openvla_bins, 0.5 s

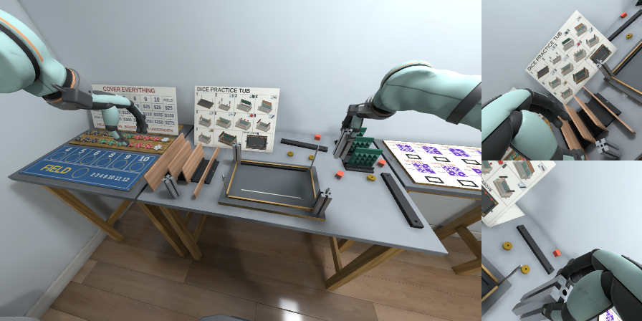R 335 -78 502, 4 75 67, 19 -66 73, 22, tips 13 22 104, 20 56 105, 5 57 105. L -247 -59 370, 3 74 67, -20 66 -72, 40, tips 13 -13 104, 20 -66 105, 5 -65 105. Base. Camera 518, -3 -74 -67

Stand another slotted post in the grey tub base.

100 91 144 127 129 129 23 128 128 128 128 128 128 128 128 128 128 128 128 128 128 128 127 128 128 128 128 128 128 128 128 128 128 128 128
